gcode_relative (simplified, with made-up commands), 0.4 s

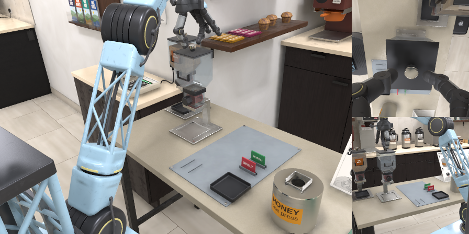R 732 176 401, 1 0 -100, 99 -17 1, 45, tips 0 -35 176, 30 122 159, 0 33 178, -30 120 161. Base. Camera -205 -549 697, 66 59 -47, 64 -77 -6

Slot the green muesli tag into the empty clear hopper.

G91 G1 X-5.0 Y-50.4 Z3.2 A-2.1 B0.3 C8.0 S78.4
M100 (thumb) 0.0 -13.8 0.1
M100 (index) 0.0 0.8 0.3
M100 (middle) 0.0 13.6 0.0
M100 (ring) 0.0 0.6 -1.4
